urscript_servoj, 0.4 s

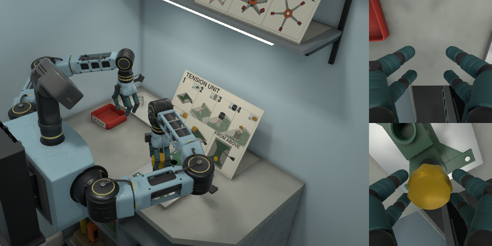R joints 92 24 -84 101 -87 96 13, 428 -34 913, 0 0 -100, -43 -90 0, 54, tips 18 -35 131, 19 35 131, -19 35 131, -19 -35 131. L joints 98 54 -85 97 96 -101 136, 489 259 956, 0 0 -100, 5 -100 0, 38, tips 19 27 131, 19 -27 131, -19 -27 131, -19 27 131. Torso joints 599. Base. Camera -365 -979 1954, 57 59 -58, 75 -66 6
servoj([1.6017, 0.4227, -1.4620, 1.7709, -1.5244, 1.6836, 0.2309]) # right
rq_move(132) # right
set_thumb([0.018, -0.035, 0.131]) # right
set_index([0.019, 0.035, 0.131]) # right
set_middle([-0.019, 0.035, 0.131]) # right
set_ring([-0.019, -0.035, 0.131]) # right
servoj([1.7188, 0.9471, -1.4868, 1.6889, 1.6825, -1.7618, 2.3807]) # left
rq_move(169) # left
set_thumb([0.019, 0.027, 0.131]) # left
set_index([0.019, -0.027, 0.131]) # left
set_middle([-0.019, -0.027, 0.131]) # left
set_ring([-0.019, 0.027, 0.131]) # left
set_torso([0.599])
set_base([0.000, 0.000, 0.0000])

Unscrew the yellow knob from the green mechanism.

servoj([1.6101, 0.4234, -1.4693, 1.7682, -1.5142, 1.6794, 1.2828]) # right
rq_move(131) # right
set_thumb([0.018, -0.036, 0.131]) # right
rq_move(168) # left
set_index([0.019, -0.027, 0.132]) # left
set_middle([-0.019, -0.027, 0.132]) # left
set_ring([-0.019, 0.027, 0.132]) # left
set_base([0.000, 0.000, -0.0001])
